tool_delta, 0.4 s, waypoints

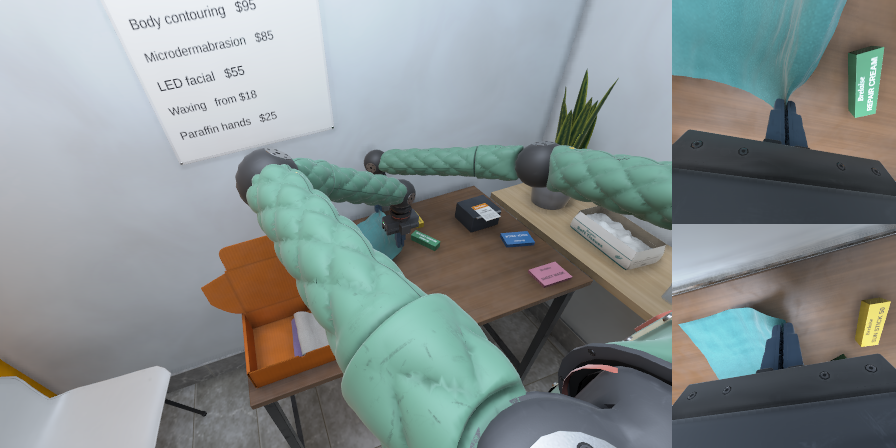R 78 776 1008, 0 100 0, 96 0 29, 2. L 132 778 804, 0 100 0, 96 0 28, 2. Base. Camera 856, -7 64 77, 99 12 0

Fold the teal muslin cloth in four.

R500501443500500500503 L500501443499499500498 B500500500
